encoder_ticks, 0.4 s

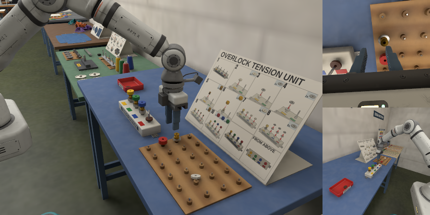R joints 39 46 78 0 56 -29, 554 -406 72, 0 0 -100, -19 -98 0, 37. Torso joints 530. Camera 79 -982 497, 54 72 -44, 80 -60 -1
2496,2569,2940,2048,2687,1722,37,530

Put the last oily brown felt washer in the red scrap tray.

2433,2453,3098,2049,2646,1784,37,530
